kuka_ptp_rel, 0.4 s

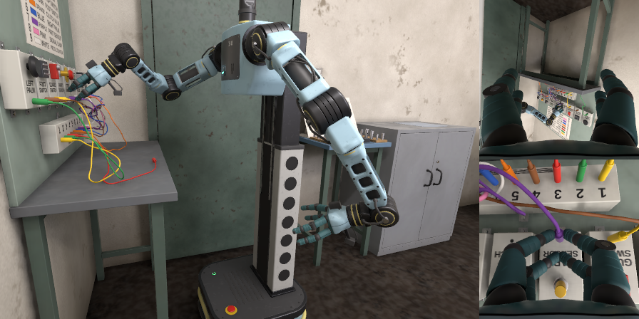R joints 55 27 -53 101 16 -83 -35, 636 -121 1085, 79 -5 -60, 7 100 0, 8, tips 18 -12 129, 19 12 129, -19 5 126, -19 -5 126. L joints -13 50 -118 43 67 98 -97, 3 366 724, 64 -67 -39, 68 72 -13, 112, tips 19 66 131, 19 -66 131, -19 -66 131, -19 66 131. Torso joints 760. Base. Camera 467 991 1101, -36 -90 -24, -93 37 2

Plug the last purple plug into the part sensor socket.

R: PTP_REL {A1 0.22, A2 -0.21, A3 -0.07, A4 -0.64, A5 -0.23, A6 0.29, A7 -0.05}
R: GRIP(0.0)
L: PTP_REL {A1 -0.03, A2 -0.03, A3 0.01, A4 -0.07, A5 0.01, A6 0.03, A7 0.02}
